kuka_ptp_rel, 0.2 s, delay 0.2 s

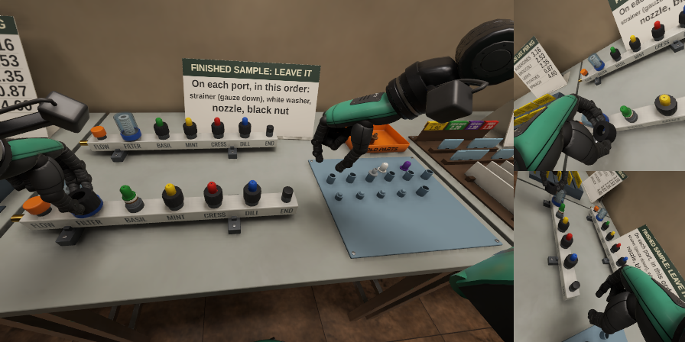R joints 69 104 -42 138 107 -60 3, 368 -259 171, 0 0 -100, 82 57 0, 13, tips 15 27 124, 15 66 126, 7 43 74, -10 40 66, -22 39 59. L joints 146 61 -123 138 75 -74 84, 425 165 145, -1 -2 -100, -99 -13 1, 29, tips 15 -25 124, 23 -70 125, 6 -69 125, -10 -43 56, -22 -42 51. Torso joints 220. Base. Head -19 36. Camera 149 -28 408, 67 -26 -69, -32 -95 5

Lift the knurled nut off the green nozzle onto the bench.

R: PTP_REL {A1 -0.02, A2 -0.13, A3 0.09, A4 0.00, A5 -0.10, A6 -0.10, A7 0.14}
R: GRIP(13.3)
L: PTP_REL {A1 -3.15, A2 8.48, A3 -0.32, A4 -2.05, A5 9.35, A6 5.96, A7 -29.48}
L: GRIP(14.4)
